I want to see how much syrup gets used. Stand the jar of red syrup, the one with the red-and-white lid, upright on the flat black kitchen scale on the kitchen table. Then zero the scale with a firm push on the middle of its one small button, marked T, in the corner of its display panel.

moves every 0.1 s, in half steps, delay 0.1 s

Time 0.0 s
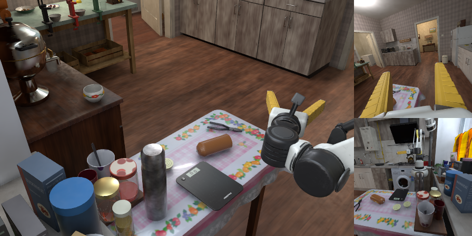C534 R581621449541507591591498459111e608548333

hold
R490500506502496500500
R474498518502488498500
R454498530504478498500
R440498535506472498500
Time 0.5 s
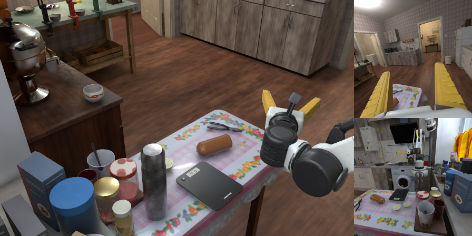C534 R577620452535506593593497465111e607548334

R426496537508466496500
R416496539508462496500
R412496537506462494500
R408498535506462494500
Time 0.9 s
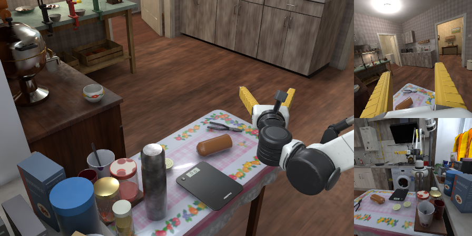C534 R561620461511499599599496489111e603549339

R406500533506460492500
R404502531506460492500
R404506527504460492500
R400510525502460490500
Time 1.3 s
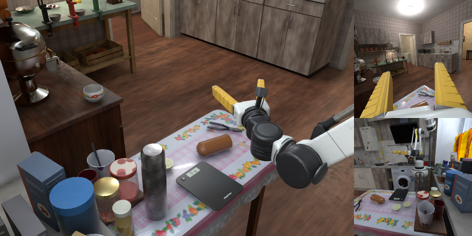C534 R540620468484495599598490516111e597550347

R402512523502460488500
R402516521502460488500
R406522517500462488500
R406526517498462486500
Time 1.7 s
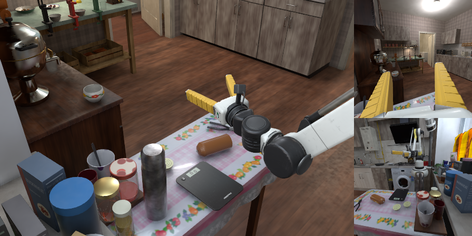C534 R518623474456496590589481542111e591553355

R408530515498462486500
R408536515498460486500
R414542513496462484500
R416546511494462482500
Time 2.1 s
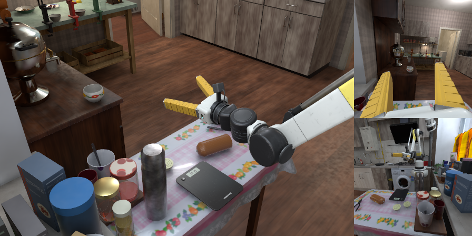C534 R498630477434503575572474564111e586558365

R420548509494462482500
R426552509492464482500
R430554507492466482500
R434558505492466482500
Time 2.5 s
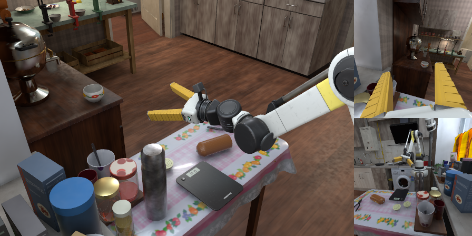C534 R481641480418516555548469582111e580564375

R440558503490466480500
R444560501490466480500
R448560500490466480500
R450562498488466480500
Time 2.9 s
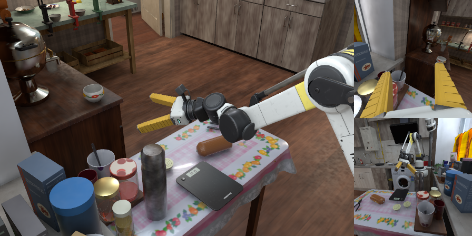C534 R468654480410531531522470593111e575573385

R456560494488468480500
R460562490488468480500
R466560486488470480500
R468558482488470480500
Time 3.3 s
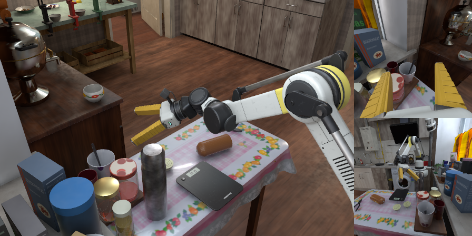C534 R459668479411546506495477597111e569585394

R472556476488468478500
R476554474488468478500
R480550472488472480500
R484542470488474484500
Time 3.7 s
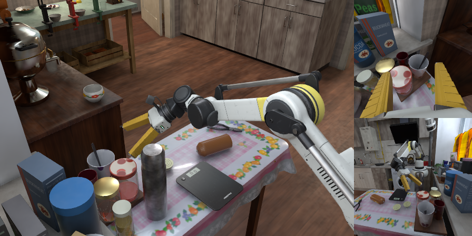C534 R452681473423560479467490594111e561603402

R490534470490478486500
R494526474492484488500
R496516482494488492500
R498510492
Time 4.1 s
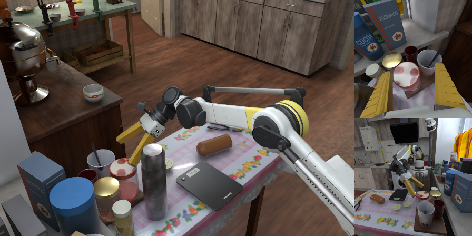C534 R450687467431565467455499589111e557612404

R500506498500498498500
R500500498
hold
hold
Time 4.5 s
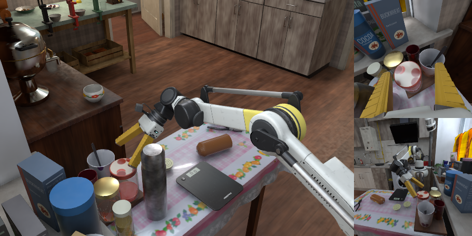C534 R450688467433565465453500588111e556614404

R500500500
hold
hold
R498502494498498494500
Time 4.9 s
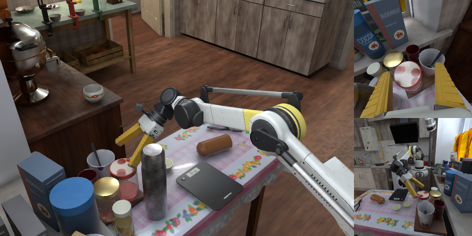C534 R450688467433565465453500589111e556614404

R496504482494498484500
R496516472494500482500
R498532468496502484500
R504544476500502496500
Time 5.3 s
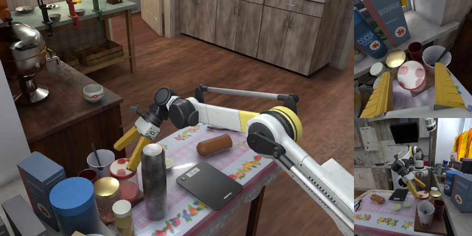C534 R450690462440571462454507588111e554616403

R506552490504500510500
R506552498504500516500
R500546500504500514500
R498540498502500508500
